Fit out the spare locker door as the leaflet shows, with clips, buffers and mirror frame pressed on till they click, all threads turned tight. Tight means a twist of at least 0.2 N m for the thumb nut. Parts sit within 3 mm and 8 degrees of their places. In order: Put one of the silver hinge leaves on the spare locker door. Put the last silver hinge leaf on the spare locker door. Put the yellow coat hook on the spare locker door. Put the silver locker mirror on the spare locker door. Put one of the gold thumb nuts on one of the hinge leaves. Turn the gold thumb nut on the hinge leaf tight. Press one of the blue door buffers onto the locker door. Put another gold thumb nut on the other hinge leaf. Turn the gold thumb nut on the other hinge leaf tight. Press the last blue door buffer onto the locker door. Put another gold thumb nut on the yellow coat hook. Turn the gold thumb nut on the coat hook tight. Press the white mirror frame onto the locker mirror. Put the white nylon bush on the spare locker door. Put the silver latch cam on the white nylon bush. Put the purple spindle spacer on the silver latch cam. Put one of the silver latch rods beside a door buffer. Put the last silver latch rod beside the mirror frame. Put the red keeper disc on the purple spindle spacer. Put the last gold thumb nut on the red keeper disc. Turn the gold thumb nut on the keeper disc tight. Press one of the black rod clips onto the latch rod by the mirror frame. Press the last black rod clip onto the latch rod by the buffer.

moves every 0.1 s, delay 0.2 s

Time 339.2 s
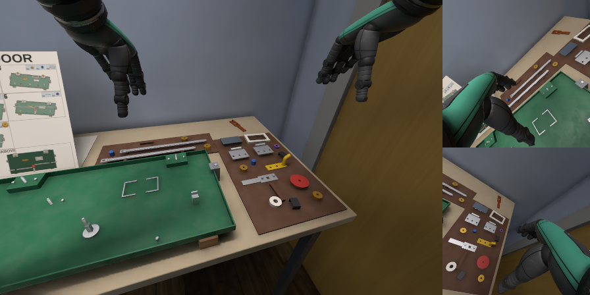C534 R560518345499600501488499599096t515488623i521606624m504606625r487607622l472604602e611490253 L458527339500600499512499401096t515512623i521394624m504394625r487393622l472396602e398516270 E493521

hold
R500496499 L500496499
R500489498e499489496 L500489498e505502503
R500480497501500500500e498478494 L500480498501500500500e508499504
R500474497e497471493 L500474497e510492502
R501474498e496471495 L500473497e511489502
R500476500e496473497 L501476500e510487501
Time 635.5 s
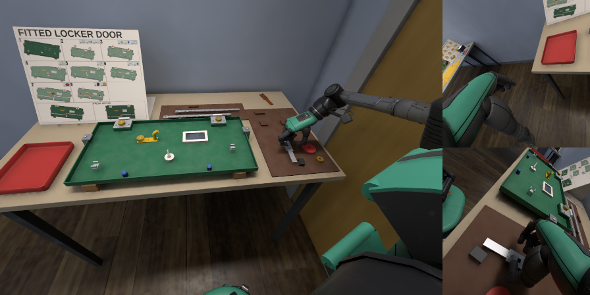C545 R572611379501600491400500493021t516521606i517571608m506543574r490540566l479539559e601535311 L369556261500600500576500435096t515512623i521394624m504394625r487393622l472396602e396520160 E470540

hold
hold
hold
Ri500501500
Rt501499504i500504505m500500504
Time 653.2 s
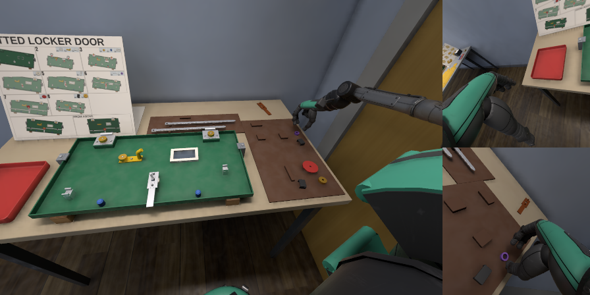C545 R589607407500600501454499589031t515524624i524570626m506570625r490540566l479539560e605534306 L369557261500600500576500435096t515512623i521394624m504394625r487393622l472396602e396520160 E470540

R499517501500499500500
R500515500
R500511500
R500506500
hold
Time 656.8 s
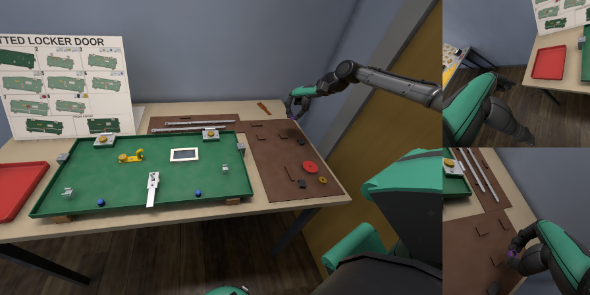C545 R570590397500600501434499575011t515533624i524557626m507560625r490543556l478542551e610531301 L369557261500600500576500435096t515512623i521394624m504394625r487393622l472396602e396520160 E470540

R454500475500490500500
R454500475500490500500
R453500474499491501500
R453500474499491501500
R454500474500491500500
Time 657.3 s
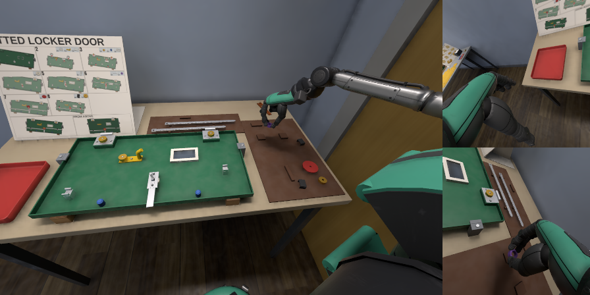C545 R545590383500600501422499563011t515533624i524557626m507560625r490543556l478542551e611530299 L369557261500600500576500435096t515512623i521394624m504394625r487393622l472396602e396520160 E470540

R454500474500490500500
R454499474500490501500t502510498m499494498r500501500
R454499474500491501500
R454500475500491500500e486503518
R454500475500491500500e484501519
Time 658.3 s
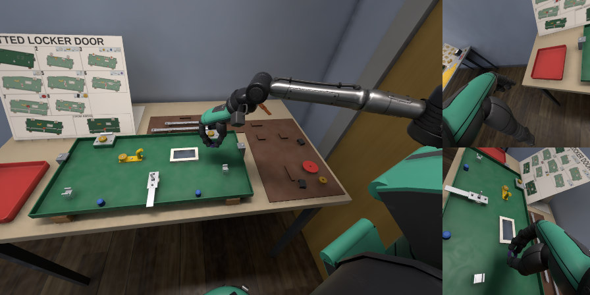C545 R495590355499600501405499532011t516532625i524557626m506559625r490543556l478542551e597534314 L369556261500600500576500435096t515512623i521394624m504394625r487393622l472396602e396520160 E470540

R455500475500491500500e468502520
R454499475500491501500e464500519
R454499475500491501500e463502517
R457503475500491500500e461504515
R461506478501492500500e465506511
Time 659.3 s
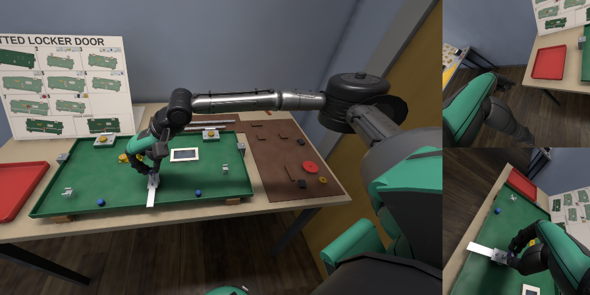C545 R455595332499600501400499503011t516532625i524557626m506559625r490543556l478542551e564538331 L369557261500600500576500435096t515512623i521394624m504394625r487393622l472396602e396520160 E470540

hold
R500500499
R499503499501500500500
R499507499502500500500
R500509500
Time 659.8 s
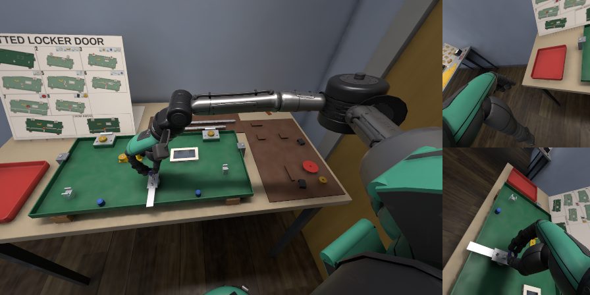C545 R455596332499600501400499504011t515532625i524557626m506560625r490543556l478542551e564539331 L369556261500600500576500435096t515512623i521394624m504394625r487393622l472396602e396520160 E470540

R500510500
R500510500
R500508500
R500505500
R500503500
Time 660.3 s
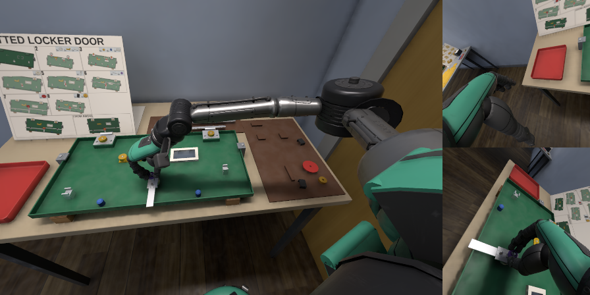C545 R454601332499600503400499503011t515532625i524557626m506560625r490543556l478542551e563541331 L369556261500600500576500435096t515512623i521394624m504394625r487393622l472396602e396520160 E470540

R500503500
R500503500
hold
hold
R501501500
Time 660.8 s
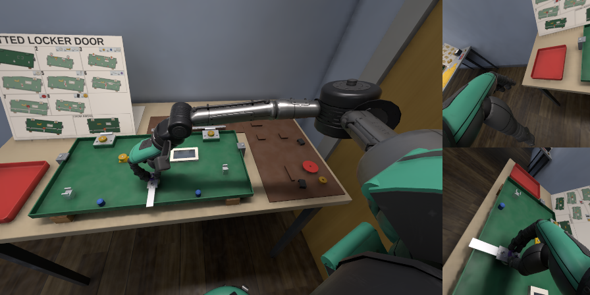C545 R454602332499600503400499503011t515533625i524557626m506560625r490543556l478542551e563542331 L369556261500600500576500435096t515512623i521394624m504394625r487393622l472396602e396520160 E470540

R501501501
hold
R499500500
hold
R499499499
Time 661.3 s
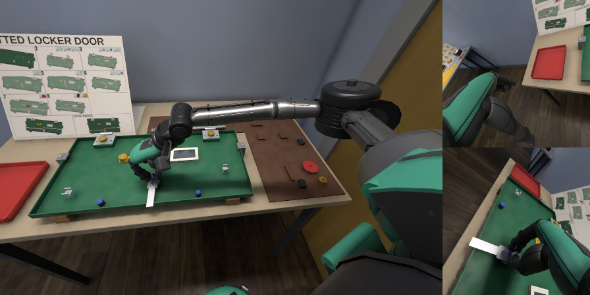C545 R454603333499600503400499503011t515532625i524557626m506560625r490543556l478542551e563542331 L369556261500600500576500435096t515512623i521394624m504394625r487393622l472396602e396520160 E470540

hold
R500500498
R501500498
R502500499
R502499501
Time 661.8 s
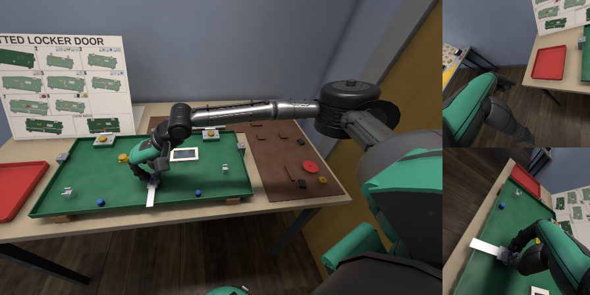C545 R454603332499600503400499503011t515532625i524557626m506560625r490543556l478542551e562542331 L369556261500600500576500435096t515512623i521394624m504394625r487393622l472396602e396520160 E470540

hold
R500500501
R499500501
R499500500
hold
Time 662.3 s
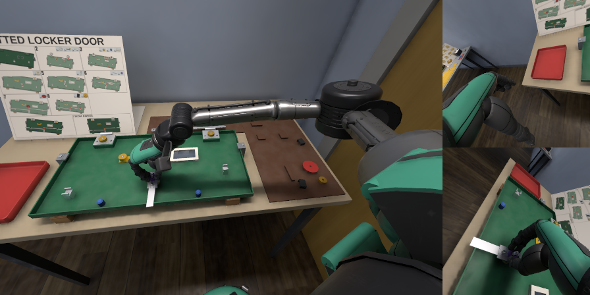C545 R455603332499600503400499504011t515533625i524557626m506560625r490543556l478542551e563542331 L369556261500600500576500435096t515512623i521394624m504394625r487393622l472396602e396520160 E470540

hold
R500502500
R500504500
Rt502510497i499495498
hold
hold
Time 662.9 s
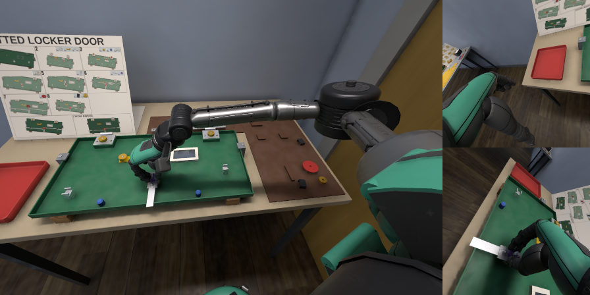C545 R454604332499600503400499503011t515533625i524557626m506560625r490543556l478542551e563542331 L369556261500600500576500435096t515512623i521394624m504394625r487393622l472396602e396520160 E470540

Rt501505499i499497499m500497499
R500499500t499500500i500499500m500500501
R500498500t499499500i500501500m500501500
R500497500t500499500i500502500m500502500
R500495500t500498500i500503500m500502499
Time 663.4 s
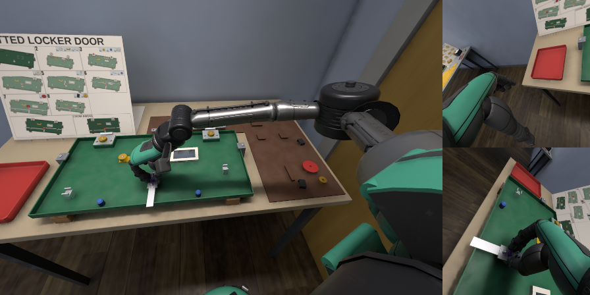C545 R454604332499600503400499503012t515532625i524557626m506561626r490543556l478542551e563542331 L369556261500600500576500435096t515512623i521394624m504394625r487393622l472396602e396520160 E470540

R500491500t500497500i500503500m500503500
R500486500t500495500i500509500m500505500r500498504l500499503
R500481500t501497500i499507500m500503500r500499503
R500478500t501499499i499504499r500498506l501498506
R500477500r500500504l500499503
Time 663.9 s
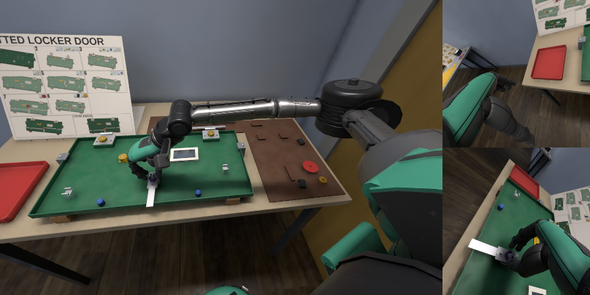C545 R454600332499600503400499503021t514528625i524562626m506565626r490543557l478542552e563541331 L369556261500600500576500435096t515512623i521394624m504394625r487393622l472396602e396520160 E470540

R500485499t500501500r500500504l500500503
Rr500500502l500500502
Rr500500502
hold
Rr500499501l500500501 B501501500
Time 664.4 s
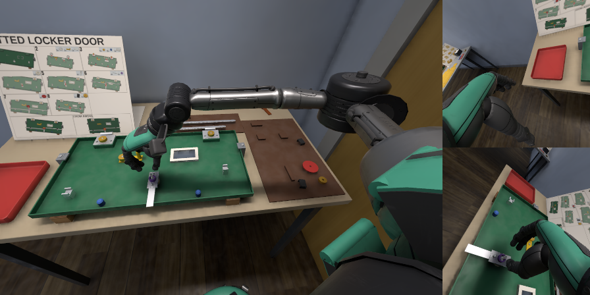C545 R454591332499600503400499503024t515527625i523566625m506566625r490541564l478540558e564538331 L369556261500600500576500435096t515512623i521394624m504394625r487393622l472396602e396520160 E470540

Rr500499501 B506507500
Rr500499501 B515517500
R497501501l501499501 B523526500
B527530500
B525529500
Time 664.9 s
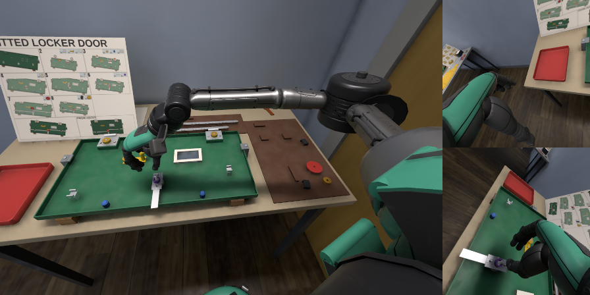C544 R454591332498600503400498504024t515527625i523566625m506566625r490540566l478540559e563538331 L369555261499600501576501435096t515512623i521394624m504394625r487393622l472396602e395520160 E470540

B518521500
B508509500
hold
hold
hold
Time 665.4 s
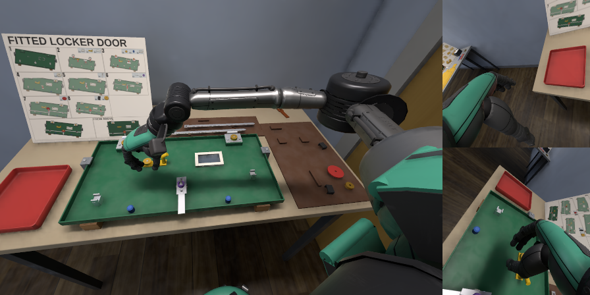C545 R455592332499600503400499503024t515527625i523566625m506566625r490540566l479539560e565538331 L369557261501600500576500435096t515512623i521394624m504394625r487393622l472396602e397520160 E470540

hold
hold
hold
hold
hold
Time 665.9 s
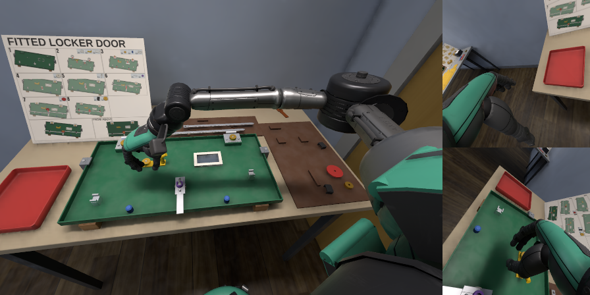C545 R455592332499600503400499503024t515527625i523566625m506566625r490540566l479539560e564538331 L369557261500600500576500435096t515512623i521394624m504394625r487393622l472396602e397520160 E470540

hold
R505500511500506500500t500502500i500498500m500498500
R511500523500512500500t500505499i500499500m500498499l500500499
R517499530500515500500t500509498i500497500m500496499r500500498l500500498
R519498533500517501500t499500500i500499500m500499500r500500501l500501500
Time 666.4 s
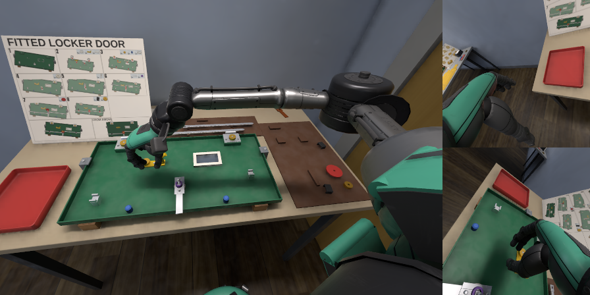C545 R456592335499600503400499509022t515528625i523565625m506565625r490540566l479539560e565538331 L369557261500600500576500435096t515512623i521394624m504394625r487393622l472396602e396520160 E470540

R520499535500518501500t500497500r500500501l500500501
R519499536500518500500t500496501
R518499536500518500500m500501500
R518499535500518500500e507496498
R519500535500518500500e506495498
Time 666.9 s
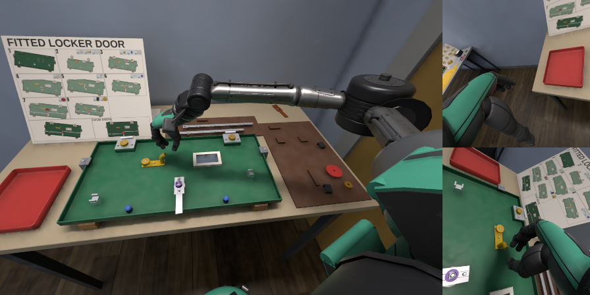C545 R466591354499600503409498541019t515530624i523564625m506564625r490540566l479539560e572538329 L369556261500600500576500435096t515512623i521394624m504394625r487393622l472396602e396520160 E470540

R519499535500518500500
R519499535500518500500
R519499535500518500500
R519499536500518500500
R519499536500518500500
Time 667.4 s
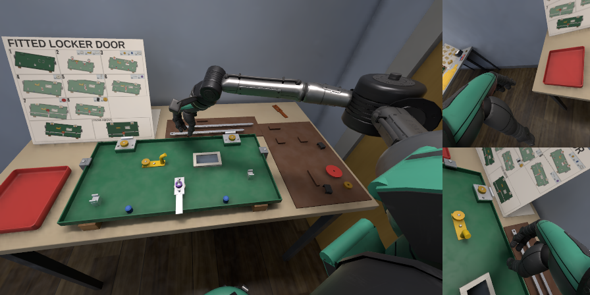C545 R476591373499600502427498569020t515529625i523564625m506564625r490540566l479539560e575537328 L369557261500600500576500435096t515512623i521394624m504394625r487393622l472396602e396520160 E470540

R519499535500518500500
R518500534500518500500
R518505534500518500500
R517511532500519500500e489501504
R512522523500518500500e487504504
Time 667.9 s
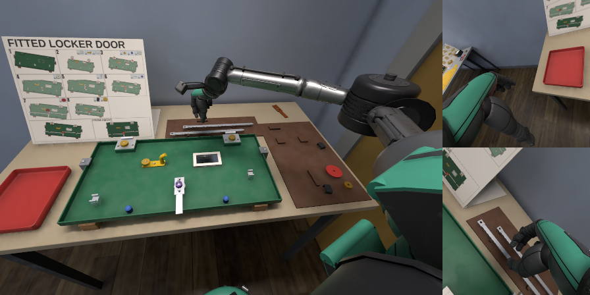C545 R486591393499600501455499589020t515529625i523564625m506564625r490540566l479539560e573537329 L369557261500600500576500435096t515512623i521394624m504394625r487393622l472396602e396520160 E470540

R507530514500517500500e487508503
R504531506500514499500
R502525501500509499500
R500513500501504500500
hold
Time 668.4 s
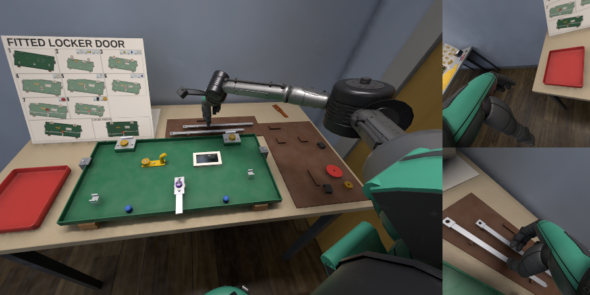C545 R491604402500600500483500599020t515529625i523564625m506564625r490540566l479539560e567540330 L369556261500600500576500435096t515512623i521394624m504394625r487393622l472396602e396520160 E470540

hold
hold
R500506499
R500513499
R499517500
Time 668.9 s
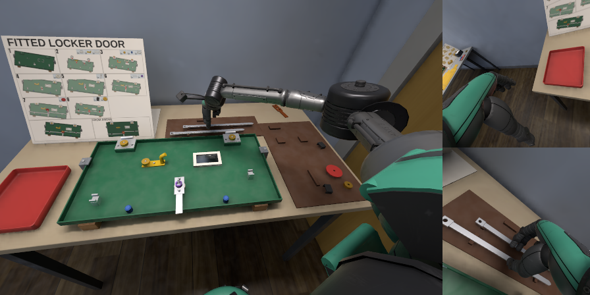C545 R491606402499600501485499599020t515529625i523564625m506564625r490540566l479539560e566542330 L369556261500600500576500435096t515512623i521394624m504394625r487393622l472396602e396520160 E470540

R499517500
R500514500
R501510500
R500505499
hold
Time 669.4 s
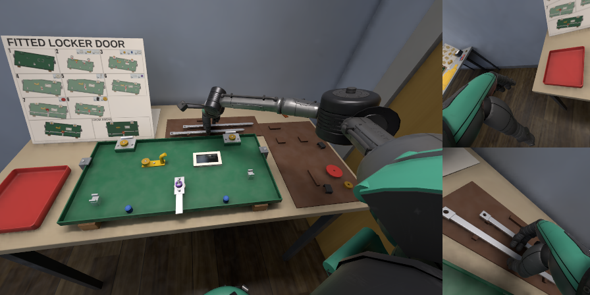C545 R491615402499600500485500599020t515529625i523564625m506564625r490540566l479539560e564545330 L369556261500600500576500435096t515512623i521394624m504394625r487393622l472396602e396520160 E470540

hold
hold
Rt500506500i500496500m500496500
hold
Rt500506500i500496500m500495500
Rt500505500i500496500m500495500
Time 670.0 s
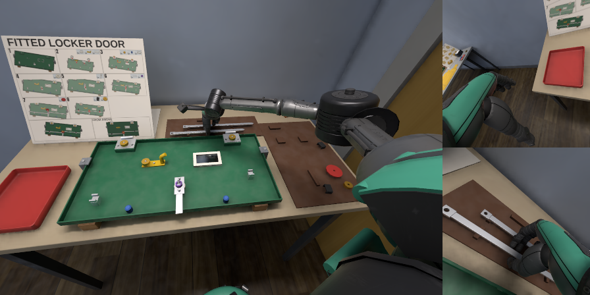C545 R491616401499600501485499599015t515532625i523562625m506562625r490540566l479539560e564546330 L369556261500600500576500435096t515512623i521394624m504394625r487393622l472396602e396520160 E470540

Rt500501500i500495500m500498500
R500500500t500504498i500499499m500499499
Rt501510496i499497498m500497498r500501498l500500498
Rt502516494i499495497m500494497r500500497l501500497
Ri499494498r500500497
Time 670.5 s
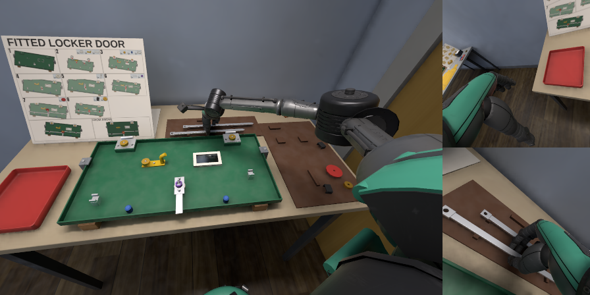C545 R491616401499600501485499599009t515535625i524559625m506559625r490540566l479539560e564546330 L369556261500600500576500435096t515512623i521394624m504394625r487393622l472396602e396520160 E470540

Rr500500497l501501497
Rt501513496r500500497
Rr500500497l500500498
Rm499493497r500500497l500500498
R500494500
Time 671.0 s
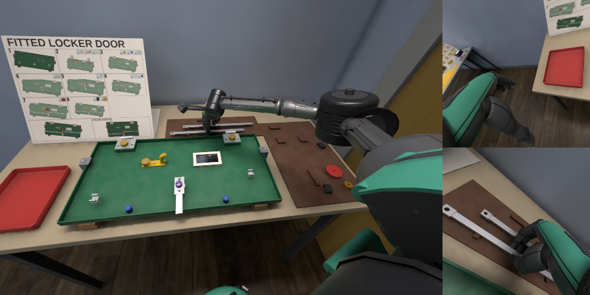C545 R491616401499600501485499599007t515537624i523560625m507559625r491540561l479540555e564546330 L369556261500600500576500435096t515512623i521394624m504394625r487393622l472396602e396520160 E470540

R500485500r500501497l500501498
R500473500
R500460500
R499455498499499500500i499493498r499501499l500501499e507480501
R497456496499496500500
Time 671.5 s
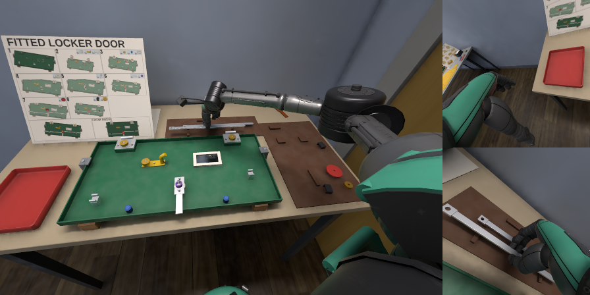C545 R491608401499600501485499599007t515537624i523560625m506559625r491541557l479541552e565544330 L369556261500600500576500435096t515512623i521394624m504394625r487393622l472396602e396520160 E470540

R496465492500490500500
R493477489500485500500r500501499
R492486487500482500500
R490491484500481500500
R490495483500481500500
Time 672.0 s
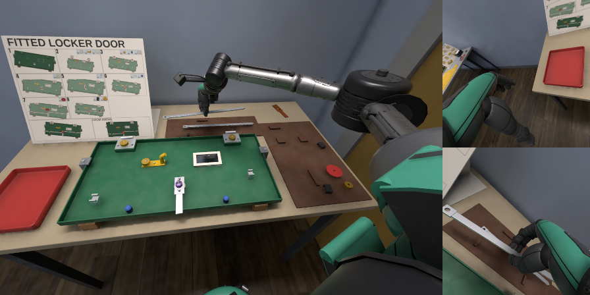C545 R488590397499600500469499595007t515537624i524559625m506559625r490542556l478542551e570536330 L369556261500600500576500435096t515512623i521394624m504394625r487393622l472396602e396520160 E470540

R489498483499481500500
R489499482499481500500
R489499482500482501500
R490499483500482501500
R490499483499481500500
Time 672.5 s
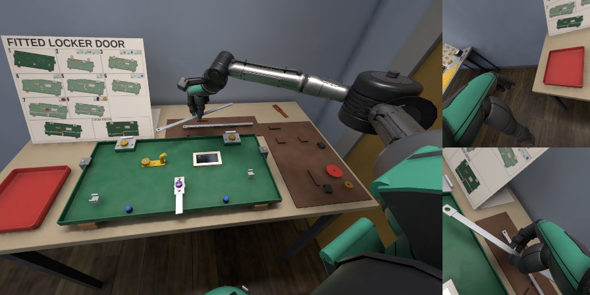C545 R483588388500600500437500578007t515537624i524559625m506559625r490542556l478542551e573536329 L369556261500600500576500435096t515512623i521394624m504394625r487393622l472396602e396520160 E470540

R489499482499481500500e500498500
R489500482500481500500
R489499483500481501500
R489499482499481501500
R489499482500482500500
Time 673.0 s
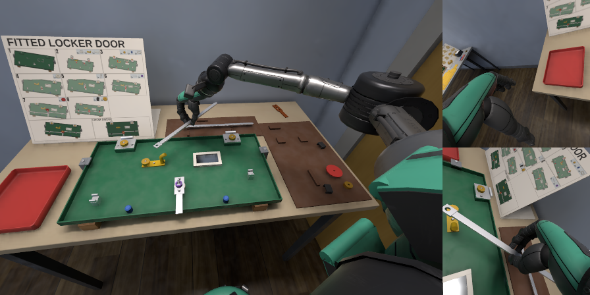C545 R477588379500600500414500551007t515537624i524559625m506559625r490542556l478542551e574536328 L369556261500600500576500435096t515512623i521394624m504394625r487393622l472396602e396520160 E470540

R489500483500482500500
R489499482499481500500
R489499482499481500500
R490499483500481500500
R489499483500481501500
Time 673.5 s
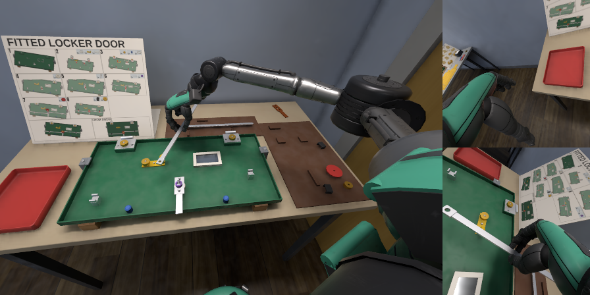C545 R471588369499600499402500518007t515537624i524559625m506559625r490542556l478542551e571538329 L369556261500600500576500435096t515512623i521394624m504394625r487393622l472396602e396520160 E470540

R490499482500481500500e489501503
R489499482500481500500e487500503
R489499483500482500500
R489500482499482500500
R489499482499481500500
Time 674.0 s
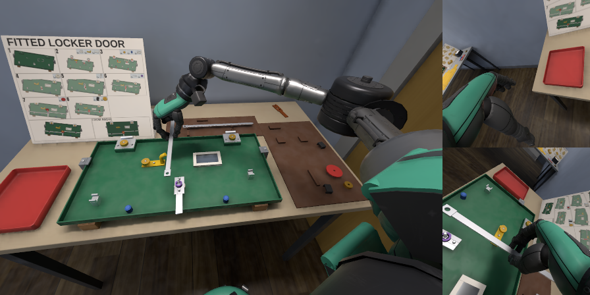C545 R465588360499600500402499482007t515537624i524559625m506559625r490542556l478542551e565540331 L369556261500600500576500435096t515512623i521394624m504394625r487393622l472396602e396520160 E470540

R489499483500481500500
R489499483500482500500
R490499482500482500500
R490499482500481500500
R489500482500481500500e479499501
